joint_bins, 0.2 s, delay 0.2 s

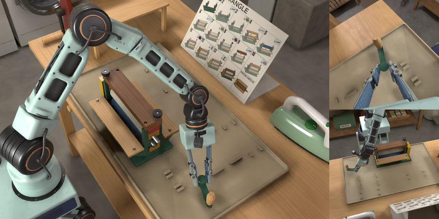R joints -16 41 -36 107 -6 41 100, 453 -223 55, -15 -42 -89, -94 33 0, 29. Torso joints 369. Base. Camera -9 -695 1112, 37 55 -75, 83 -56 0

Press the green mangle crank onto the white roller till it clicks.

156 113 146 127 147 135 92 0 128 128 128 128
